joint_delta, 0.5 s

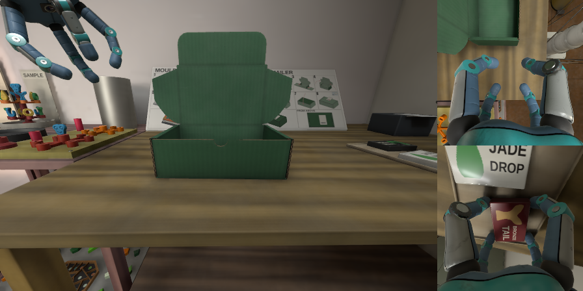R joints 92 100 -100 112 -78 74 -40, 379 -474 17, -2 -1 -100, -40 -91 1, 75, tips 0 -45 124, 44 0 123, 0 44 124, -44 0 123. L joints 107 79 -84 112 -50 68 -83, 410 188 176, 1 -47 -89, -71 -62 32, 50, tips 0 32 123, 32 0 123, 0 -32 123, -32 0 123. Torso joints 389. Base. Head 0 17. Camera 171 0 126, 96 0 -30, 0 -100 0

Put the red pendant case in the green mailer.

R504503504500503508499486t500501500i490500499m500490499r510500499 L500500500500500500500501t500500500i501500501m500500500r500500500 B500500500
